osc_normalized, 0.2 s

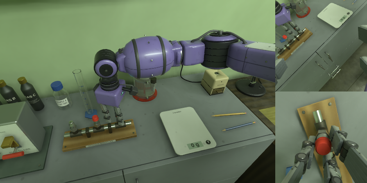R 650 -166 954, 0 0 -100, -28 96 0, 21. L 385 120 1203, 22 -75 -63, -98 -18 -13, 128. Camera 334 137 1456, 42 -62 -66, -84 -54 -3

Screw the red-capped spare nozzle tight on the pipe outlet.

[0.002, -0.033, -0.001, -0.001, -0.004, -0.686, 0.99, 0.000, 0.000, 0.000, 0.000, 0.000, 0.000, -1.00]
